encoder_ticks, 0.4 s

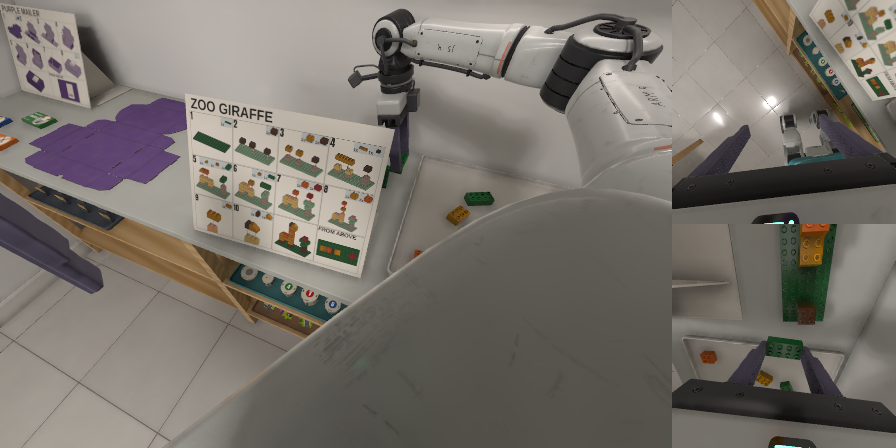R joints 94 63 -98 75 -90 100 -16, 451 -489 103, -22 -11 -97, 47 -88 -1, 62. L joints 120 39 -87 114 121 -100 78, 346 138 295, 0 0 -100, 0 -100 0, 128. Torso joints 337. Base. Head -37 52. Camera 130 -45 499, 49 -37 -78, -60 -80 0
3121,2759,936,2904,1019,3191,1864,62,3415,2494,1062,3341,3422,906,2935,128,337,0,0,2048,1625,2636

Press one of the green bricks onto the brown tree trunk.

3101,2619,939,2697,993,3169,1691,52,3415,2494,1062,3340,3423,906,2935,128,337,0,0,2048,1626,2636
